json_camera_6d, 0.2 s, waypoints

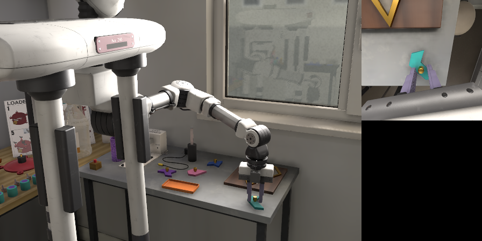R 255 265 1274, 2 96 29, 96 6 -27, 26. Base. Camera 651, -2 -96 -29
{"arm": {"position": [0.255, 0.265, 1.274], "rotation": [0.274, -0.281, 0.920, 0.962, 0.060, -0.268], "gripper": 0.026}, "base": [0.000, 0.000, 0.000]}

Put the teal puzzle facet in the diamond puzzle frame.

{"arm": {"position": [0.255, 0.265, 1.274], "rotation": [0.278, -0.277, 0.920, 0.960, 0.056, -0.274], "gripper": 0.000}, "base": [0.000, 0.000, 0.000]}
